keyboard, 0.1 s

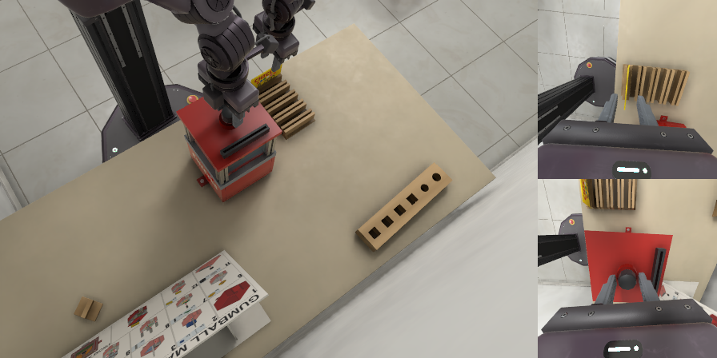R -29 720 410, 0 100 0, 69 0 -73, 40. L 62 850 635, -5 100 6, 60 8 -80, 34. Base. Camera 1783, 6 93 35, 100 -7 0

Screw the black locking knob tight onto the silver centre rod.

R> q12
